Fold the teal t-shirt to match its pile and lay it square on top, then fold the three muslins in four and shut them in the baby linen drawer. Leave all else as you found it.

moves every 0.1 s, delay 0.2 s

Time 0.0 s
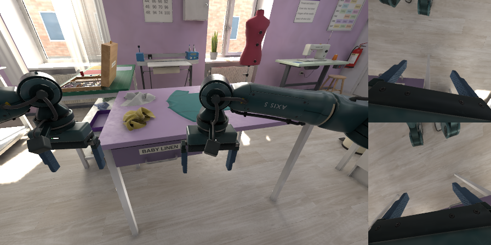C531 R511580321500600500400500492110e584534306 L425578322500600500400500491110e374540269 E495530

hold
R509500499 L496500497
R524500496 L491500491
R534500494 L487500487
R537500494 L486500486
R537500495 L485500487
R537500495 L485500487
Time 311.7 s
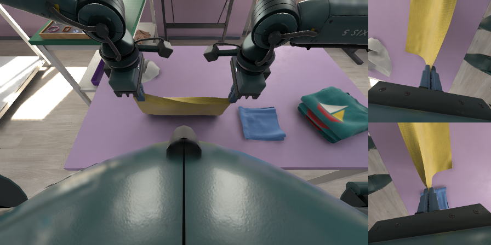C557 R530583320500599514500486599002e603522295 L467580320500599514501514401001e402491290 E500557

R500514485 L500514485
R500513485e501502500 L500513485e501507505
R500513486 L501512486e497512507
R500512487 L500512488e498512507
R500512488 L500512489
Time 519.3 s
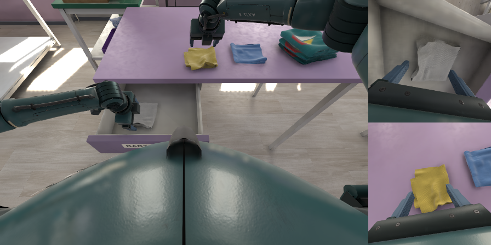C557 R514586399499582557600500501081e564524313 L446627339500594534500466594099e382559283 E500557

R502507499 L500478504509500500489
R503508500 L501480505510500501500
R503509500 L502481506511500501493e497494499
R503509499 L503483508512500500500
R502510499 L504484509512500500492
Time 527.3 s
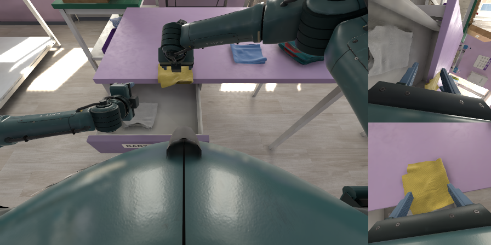C557 R489596376500582557600500500087e553526314 L449603350499550587499413550056e379562277 E500557

R527490512501500500500
R533490515
R537491516501500500497e525493496
R539494517501501500500
R541495517 L501500500
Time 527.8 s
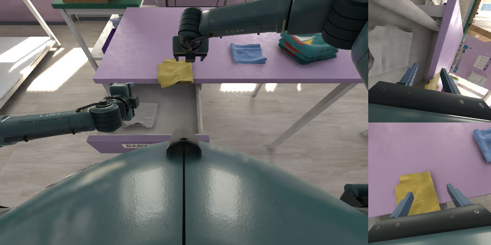C557 R503590382501581558600500499081e562523313 L449603350500550587499413550056e379562277 E500557

R539498516501501500500 L507500500501500500500
R537499515501501500497 L514501501502500500503
R535500514501501500500 L518502501502500500500
R535500514 L520501501502500500500
R535501513502500500500 L521501501503500500500
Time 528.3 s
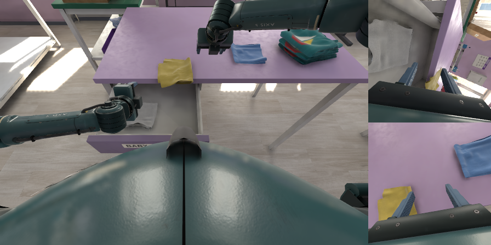C557 R523588390502580560600500498078e575522310 L452604350499548587499413548059e381563279 E500557

R535501513502501499497e515500494 L522501503503500500504
R535501513 L523502503503500501500
R534501514501501500500 L523501504503500501500
R534503513 L523502504503500500500
R532502512501501500497 L523501504503501500503
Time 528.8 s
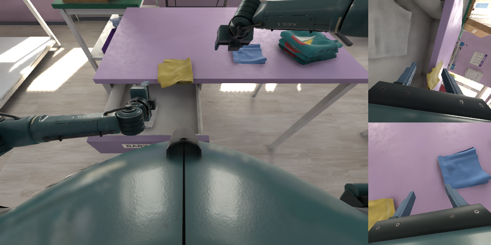C557 R541589397503579562600499497075e583523308 L464604351499544590500410544063e390570285 E500557

R531502512 L523502505503501500500e520507511
R531502511501501500500 L522501506503500500500e521506512
R529503511502501500500 L521501508503500500500e521506510
R527504510 L521501509503500500503e520505509
R524505509 L519501509503500500500
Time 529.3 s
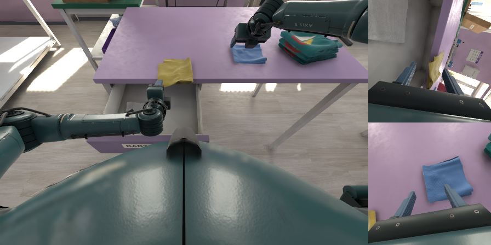C557 R557590404503578563600500495072e589526305 L476605354499539592500408539066e400574291 E500557

R523508509 L518501510
R521511509 L516501510502500500500
R518513507 L514500509
R511509504 L509500505
L503500502501500500500
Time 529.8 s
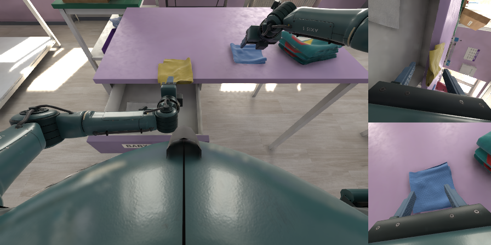C557 R569594409503577564600500495072e590531305 L485605359499535594500406535069e410577295 E500557

hold
R500500500
L500500501
L500500506500501500500
L500500512500501500497
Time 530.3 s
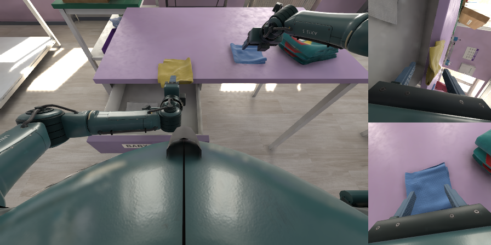C557 R571596409503577564600500495072e590533305 L487605360499534594500406534069e413577295 E500557

L499500517
L500500518500500499496
L500500518
L500500516500500500492
L500499511
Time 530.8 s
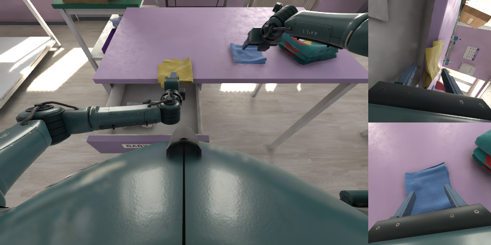C557 R571596409503577564600500495072e590533305 L486605367500534594500406534062e413576296 E500557

L500499507500500500486
L500499503
L500499500500500500481
L500499498
L500500497500500500481
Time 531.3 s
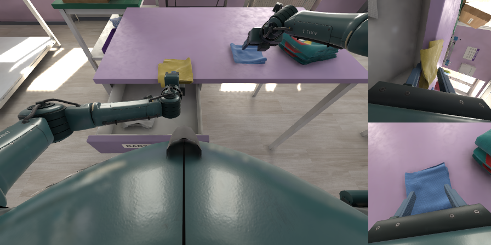C557 R571596409503577564600500495072e590533305 L487605372500534594500406534035e415575298 E500557

L500500497
L500500497500500500491
L500499497500500500494
L500500497
L500500498500500500495
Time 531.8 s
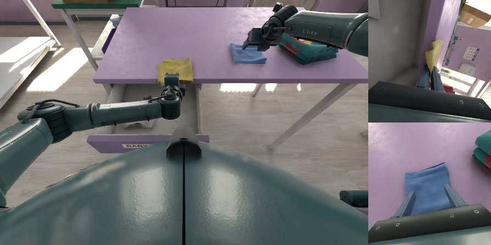C557 R571596409503577564600500495072e590533305 L487605370500534594500406534003e414575297 E500557

hold
hold
hold
L500499499497500500500
L501496497495500501500
L501494496494500501500e499492505
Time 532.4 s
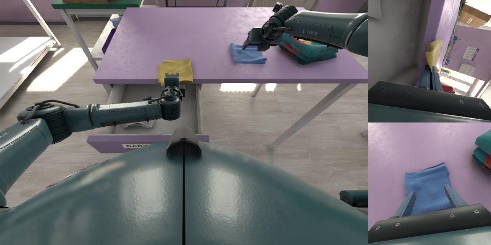C557 R571596409503577564600500495072e590533305 L487605370500534594500406534002e414576297 E500557

L501494496494500500500e499492505
L501493496494500500500
L500492496494500500500
L501492495494500500500
L501492495494500500500
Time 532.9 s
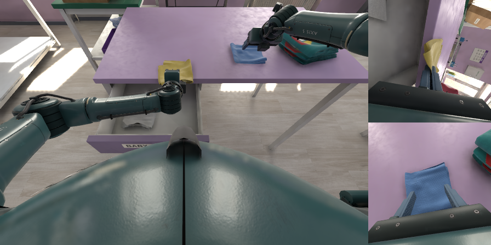C557 R571596409503577564600500495072e590533305 L487602367500544590501410544002e414572299 E500557

L501491495493499500500
L500491495493500500500
L500490495493500500500
L500490494493500500500
L500489494493500500500
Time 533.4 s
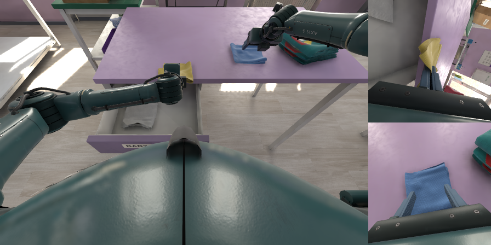C557 R571596409503577564600500495072e590533305 L487597365500554584500416554002e414569301 E500557

L500488494493500500500
L500487495492500500500
L501487494492500500500
L501487494492500500500
L500487493493500500500
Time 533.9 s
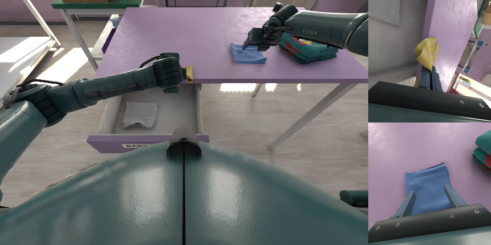C557 R571596409503577564600500495072e590533305 L487592362500564577500423564002e414566303 E500557

L500487493493500500500
L500487491493500500500
L500487488494500500500
L500486485496500500500
L500488485497500500500
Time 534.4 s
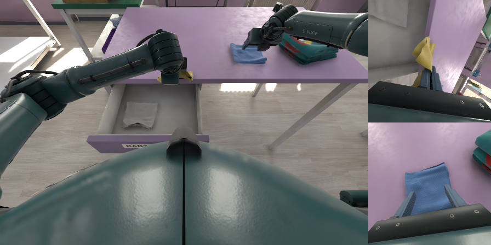C557 R571596409503577564600500495072e590533305 L487584358500574567500433574002e415562305 E500557

L500493489497499500500
L500504495
L500514500
L500520502
L499520503
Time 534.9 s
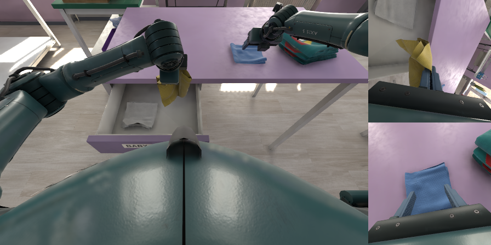C557 R571596409503577564600500495072e590533305 L487582352500577564500436577002e416560306 E500557

L500517505
L500515507
L500513509
L500512511
L500510512
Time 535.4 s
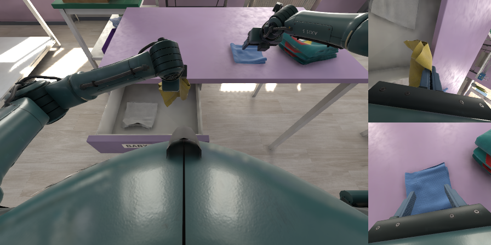C557 R571596409503577564600500495072e590533305 L487591355499577564500436577002e415564304 E500557

L500510513
L500509513
L500507513
L500504508
hold
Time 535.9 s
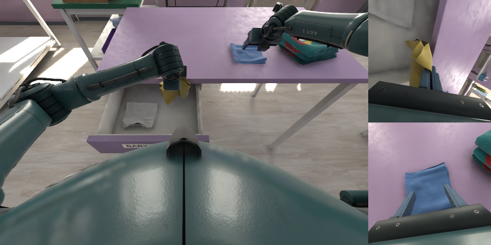C557 R571596409503577564600500495072e590533305 L487596361499577564500436577002e416566303 E500557

hold
hold
hold
hold
hold
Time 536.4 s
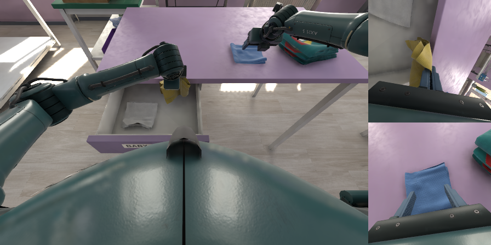C557 R571596409503577564600500495072e590533305 L487597363500577564500436577002e416566304 E500557

hold
hold
hold
hold
hold
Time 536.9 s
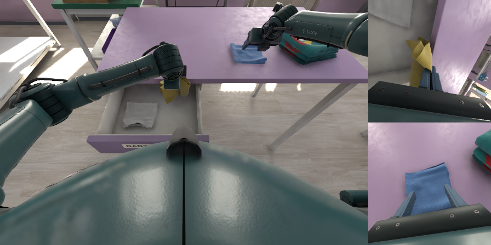C557 R571596409503577564600500495072e590533305 L487597363500577564500436577002e416566304 E500557

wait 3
L500501500504500500500e497499499
L500502501509500500500
L500503501512501500500
L500504501512500500500
L500503501513500500500
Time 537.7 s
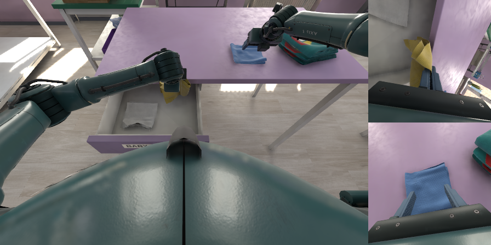C557 R571596409503577564600500495072e590533305 L487597363500572570500430572002e415566303 E500557

L500503501514500500500
L500503501514500500500
L500503501513500500500
L500503501512500500500
L500502501510500500500
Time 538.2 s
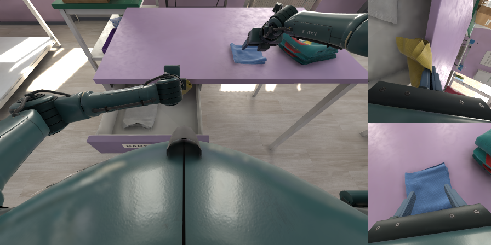C557 R571596409503577564600500495072e590533305 L487599363500553585500415553002e414571300 E500557

L500502501506500500500
hold
hold
hold
hold
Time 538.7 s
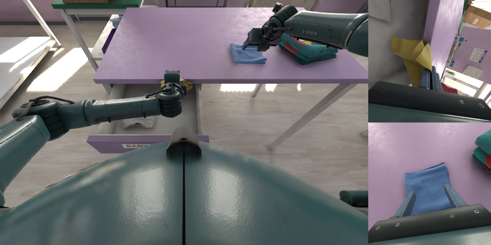C557 R571596409503577564600500495072e590533305 L487600364500543590500410543002e413573298 E500557

hold
L499499501
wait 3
L501500495
L501500490501500500500
L500500486
L500500486
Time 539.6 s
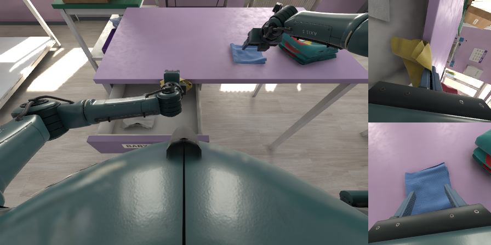C557 R571596409503577564600500495072e590533305 L487600364500543590500410543002e413573298 E500557

L500500486
L501500488e499500500
L500500493
hold
L500500500
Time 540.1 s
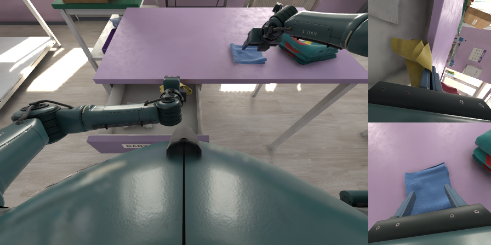C557 R571596409503577564600500495072e590533305 L487600357500542591500409542002e412575297 E500557

hold
hold
hold
hold
hold
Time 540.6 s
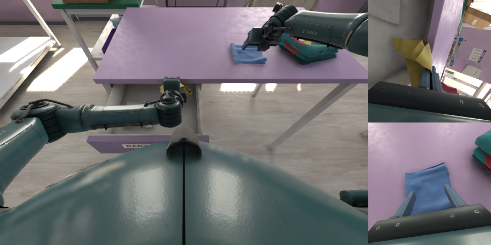C557 R571596409503577564600500495072e590533305 L487600356500542591500409542002e412574297 E500557

hold
hold
hold
hold
hold
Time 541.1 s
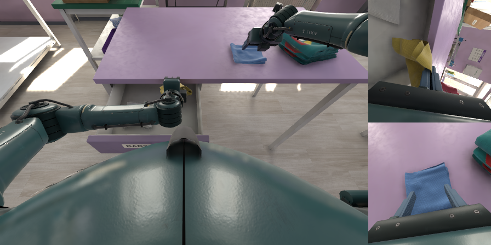C557 R571596409503577564600500495072e590533305 L487600356500542591500409542002e412574297 E500557

hold
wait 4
L500500508
L500501515499500500500
L500501518
L500501514499500500500
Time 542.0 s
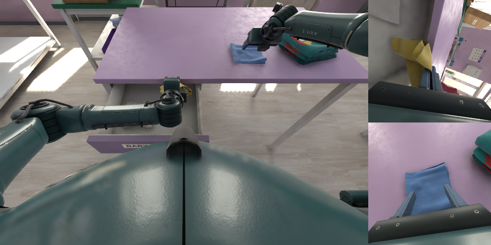C557 R571596409503577564600500495072e590533305 L487600357500542591500409542002e412574297 E500557

L500503509498500500500
L500507505497500499500
L500511501496500499500
L500513497494500500500
L500512492493500500500
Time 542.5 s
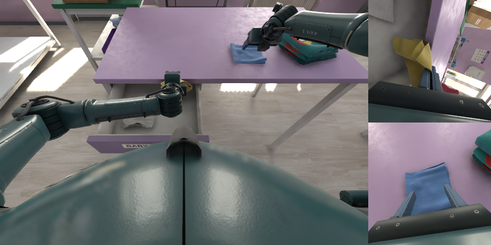C557 R571596409503577564600500495072e590533305 L487601363500545589500411545002e413573298 E500557

L500511487493500500500
L500510482493500500500
L500508481493500500500
L500507482493500500500
L500508484493500500500
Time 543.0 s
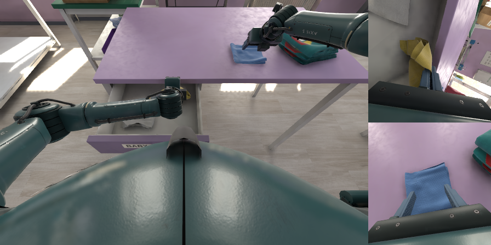C557 R571596409503577564600500495072e590533305 L488607358500555583499417555002e413575297 E500557

L500508486493500500500e499499500
L500507488492500500500
L500507489492500500500
L500507490492500500500
L500507490493500500500
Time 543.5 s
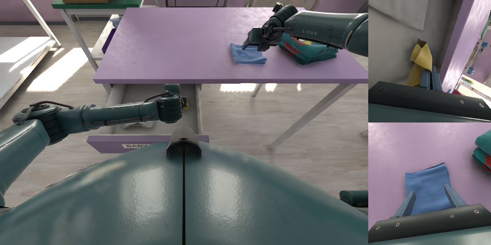C557 R571596409503577564600500495072e590533305 L487611350500565576499424565002e412576296 E500557

L500506490493500500500
L501506491493500500500
L501506492493500500500
L500506493493500500500
L499505493493500500500
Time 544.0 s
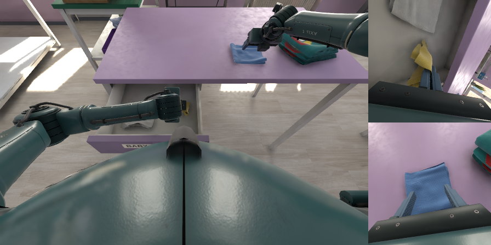C557 R571596409503577564600500495072e590533305 L487615345500575566499434575002e413576296 E500557

L500504494494500500500
L500504494494500500500
L500504495494500500500
L500504496494500500500
L500503497495500500500
